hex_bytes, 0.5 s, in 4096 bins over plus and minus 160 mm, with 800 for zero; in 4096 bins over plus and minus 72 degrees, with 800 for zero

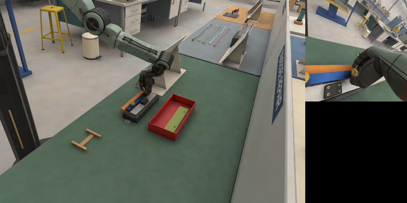R 26 638 1012, 0 100 0, -43 0 90, 30, tips 19 31 149, 31 81 150, 8 80 150, -14 49 79. Base. Camera 712, 6 57 82, 100 -10 0

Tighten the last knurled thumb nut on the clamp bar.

8047FD7F97FF7FB82FD6D8068368018007A88018007B8800800800800800800800
